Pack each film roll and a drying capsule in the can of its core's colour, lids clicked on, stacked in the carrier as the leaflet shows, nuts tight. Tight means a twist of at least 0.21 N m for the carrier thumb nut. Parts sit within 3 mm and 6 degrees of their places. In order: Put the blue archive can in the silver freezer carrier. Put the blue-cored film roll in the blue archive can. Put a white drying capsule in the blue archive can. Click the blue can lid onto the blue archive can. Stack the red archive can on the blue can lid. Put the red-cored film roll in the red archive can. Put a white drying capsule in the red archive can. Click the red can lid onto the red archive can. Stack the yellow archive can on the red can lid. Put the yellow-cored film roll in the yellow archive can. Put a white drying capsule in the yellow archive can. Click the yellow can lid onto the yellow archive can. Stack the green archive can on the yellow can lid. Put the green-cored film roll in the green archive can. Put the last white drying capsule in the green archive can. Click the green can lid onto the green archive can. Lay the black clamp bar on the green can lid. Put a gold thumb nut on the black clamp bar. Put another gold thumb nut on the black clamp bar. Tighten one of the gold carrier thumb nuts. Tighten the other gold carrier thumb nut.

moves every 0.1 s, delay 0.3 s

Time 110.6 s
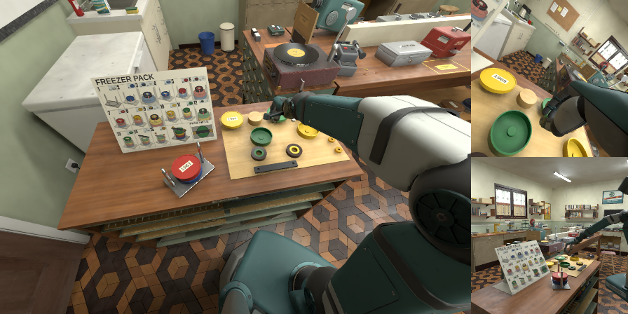C556 R540618374492598518505482598008t515536623i521558624m504560625e549532257 E530556

R555508498502508496500
R553510496502508496500
R549512494501507496500
R535516495501505497500
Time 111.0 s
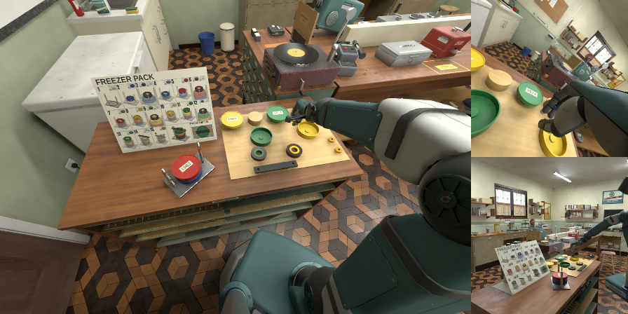C556 R563621375499598522516479596013t515533624i522561625m504561625e553533259 E530556

R521518497501503498500
R510512498
hold
hold
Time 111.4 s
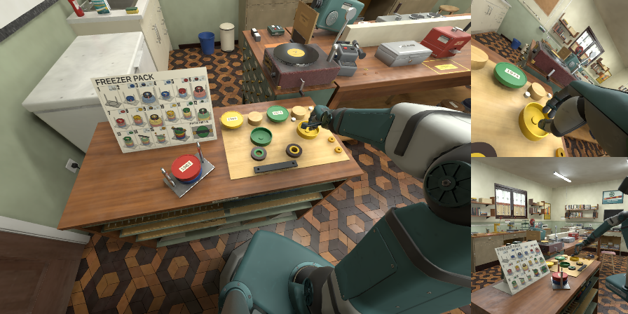C556 R580627373505597524524476594013t515533624i522561625m504561625e557534261 E530556

hold
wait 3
R500509500
R500518500
R500523501
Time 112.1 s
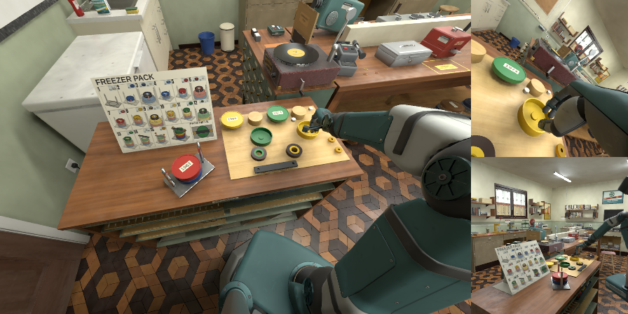C556 R582629373506597524524476594013t515533624i522561625m504561625e558534263 E530556

R500524500
R500522499
R500517500
R500509500
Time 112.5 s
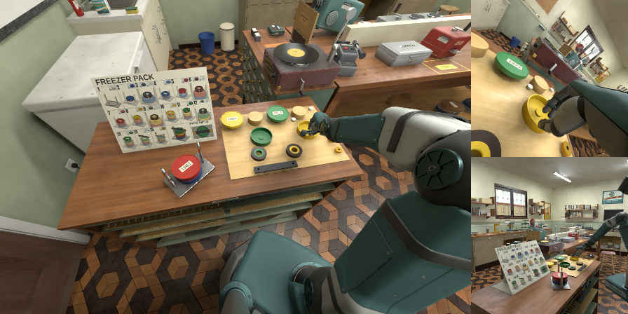C556 R582635373506597524524476594013t515533624i522561625m504561625e559536266 E530556

hold
hold
hold
Rt500505500i500495500m500495500
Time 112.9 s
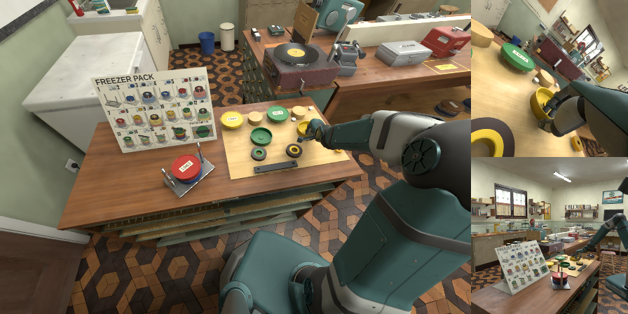C556 R582643373506597524524476594013t515533624i522561625m504561625e560538271 E530556

hold
Rt500505500i500495500m500495500
Rt500505500i500495500m500494500
Rt500504500i500495500m500499500
Rt500505500i500495500
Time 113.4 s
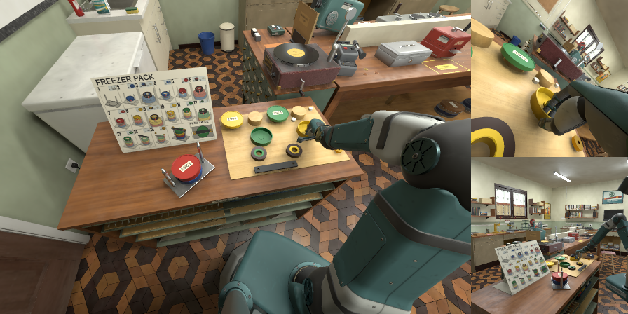C556 R582643373506597524524476594007t515536624i522558625m504557626e560538271 E530556

R500494500t500505498i499497498m500497498
R500483500t501510495i499493496m500494497
R496472500t501511495
R489464499500498500500t501510496
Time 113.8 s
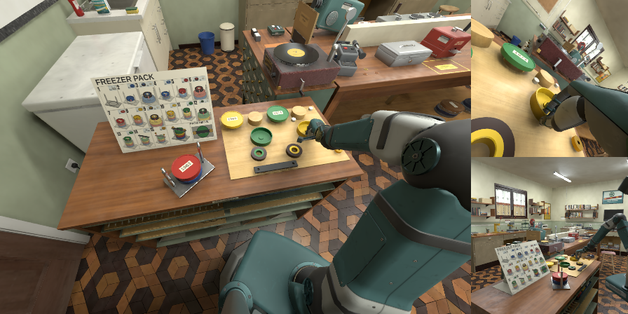C556 R582643373506597524524475594001t515539625i522554626m504556626e560538271 E530556

R477466498500495500500i499494498
R462475496500492500500
R453484493500491500500
R450487491500490500500t501511496i499492497
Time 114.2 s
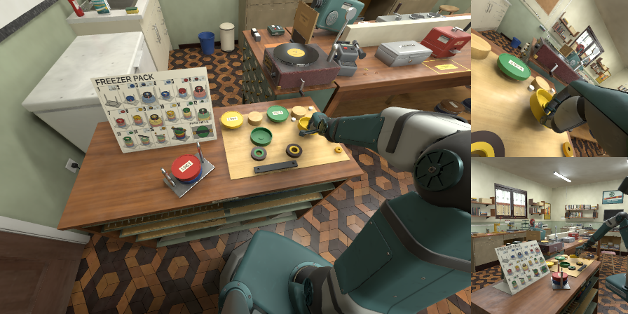C556 R580632373506597524523476594000t515540624i521554625m504554625e558535264 E530556

R448487489500490501500t501512496i499491497
R448487487500489501500t501514495i500490496m501495498
R449487485500489500500
R449488483499489500500
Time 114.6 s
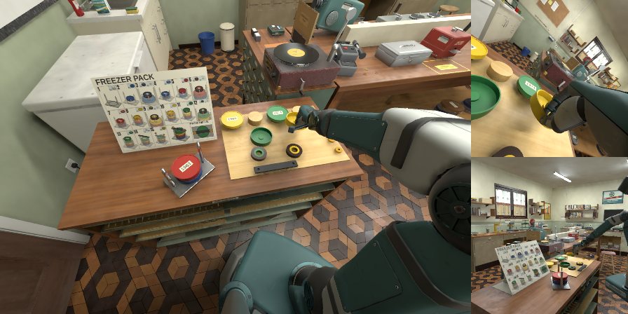C556 R562623370503597524510475596000t515540624i521554625m504554625e553532255 E530556

R450487481500489501500m500494497
R451486478500489501500
R451486476500489501500
R452487474500489501500
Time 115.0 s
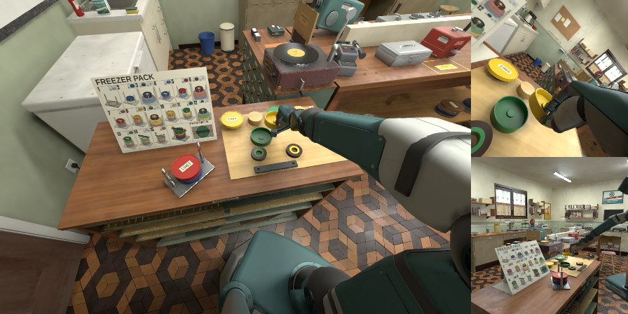C556 R540617364499597524494476597000t515540624i522553625m505554626e550530247 E530556

R454487472499488500500
R456486469499488500500
R456486469500488501500
R455488469500488501500
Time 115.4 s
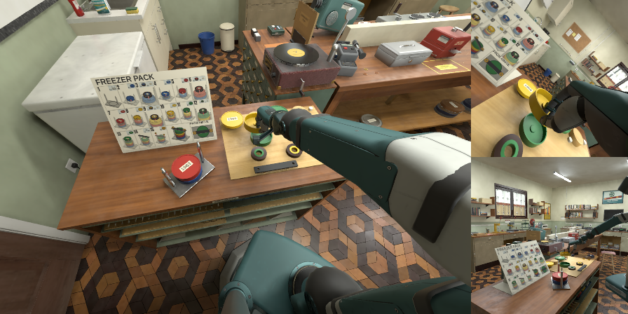C556 R520611354495597524478475594000t515540624i522553625m504554625e550529237 E530556

R453491471499487501500
R451494474499487501500
R449496475500487501500
R448498477500487501500
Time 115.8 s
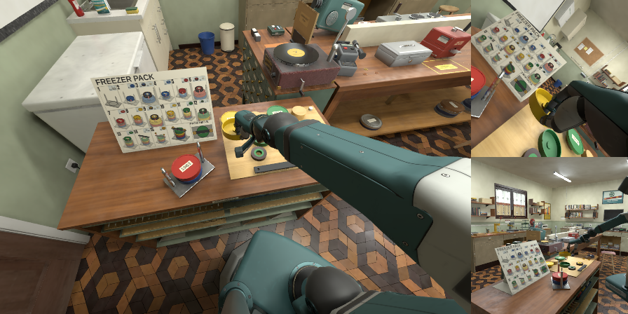C556 R502606341491597523461476589000t515540624i522553625m504554625e553530229 E530556

R448500477500487501500
R450501475499488501500
R458500476500489501500
R468500480500492501500
